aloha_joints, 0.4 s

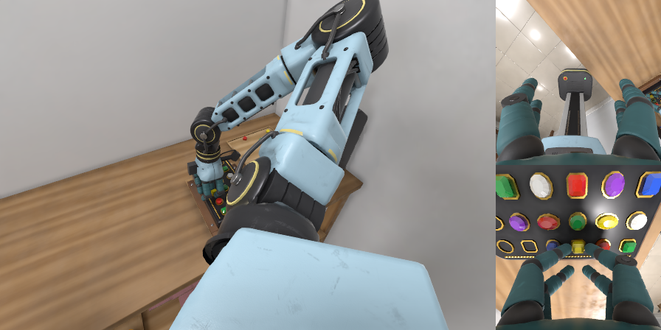R joints 36 127 -66 134 -77 47 55, 266 -433 75, 10 9 -99, -67 74 0, 17, tips 18 -17 131, 19 17 131, -19 14 130, -19 -14 130. L joints 127 3 -99 68 -54 98 -26, 445 -37 347, 0 0 -100, 0 -100 0, 112, tips 19 66 131, 19 -66 131, -19 -66 131, -19 66 131. Torso joints 600. Base. Head -77 44. Camera 70 -82 564, 15 -70 -70, -98 -22 0
[2.212, 0.055, -1.730, 1.182, -0.934, 1.710, -0.451, 1.00, 0.019, 0.066, 0.131, 0.019, -0.066, 0.131, -0.019, -0.066, 0.131, -0.019, 0.066, 0.131, 0.627, 2.220, -1.159, 2.336, -1.344, 0.814, 0.963, 0.15, 0.018, -0.017, 0.131, 0.019, 0.017, 0.131, -0.019, 0.014, 0.130, -0.019, -0.014, 0.130, 0.600, 0.000, 0.000, 0.000, -1.351, 0.775]

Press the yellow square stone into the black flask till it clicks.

[2.212, 0.054, -1.730, 1.181, -0.934, 1.711, -0.451, 1.00, 0.019, 0.066, 0.131, 0.019, -0.066, 0.131, -0.019, -0.066, 0.131, -0.019, 0.066, 0.131, 0.647, 2.247, -1.137, 2.343, -1.305, 0.845, 0.942, 0.05, 0.018, -0.010, 0.131, 0.019, 0.010, 0.131, -0.019, 0.010, 0.131, -0.019, -0.010, 0.131, 0.600, 0.000, 0.000, 0.000, -1.349, 0.776]
